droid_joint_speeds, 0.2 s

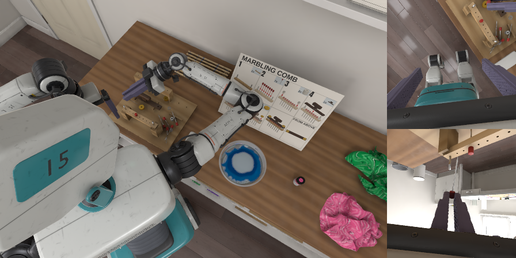R joints 43 77 -38 113 -48 59 129, 430 -184 197, 19 86 -48, -96 26 8, 11. L joints 129 4 -84 90 -50 97 -89, 300 -54 313, 0 0 -100, 0 -100 0, 128. Torso joints 297. Base. Camera -125 -171 993, 34 -20 -92, -51 -86 0

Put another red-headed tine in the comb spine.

[-0.71, 1.01, -0.34, 0.42, 1.92, -0.83, -2.17, 0.94, 0.00, -0.01, 0.00, 0.00, 0.00, 0.00, 0.00, 0.00, 0.001, 0.000, 0.000, 0.00]
